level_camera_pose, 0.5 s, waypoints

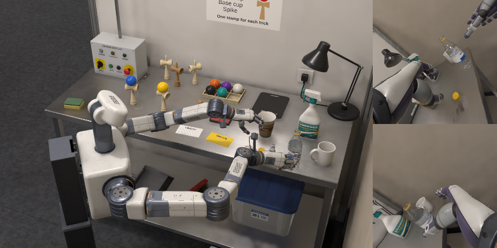R 404 1332 1610, 56 29 77, 81 0 -59, 96, tips 15 -12 123, 21 106 124, 4 106 125, -13 107 122, -28 104 102. L 293 1362 1808, 47 88 9, -88 47 4, 50, tips 15 -15 124, 24 -79 125, 7 -79 125, -10 -40 66, -22 -39 60. Base. Camera 1504, -1 59 81, 100 2 0
R601833652556529577581500441096t500500500i500500500m500500500r500500500l500500500 L573840702547588509412547504050t500500500i500500500m500500500r500500500l500500500 B500500500

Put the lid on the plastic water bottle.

R603839654556529577581500441096 L578848702546588509411546504050r500501500l501501499
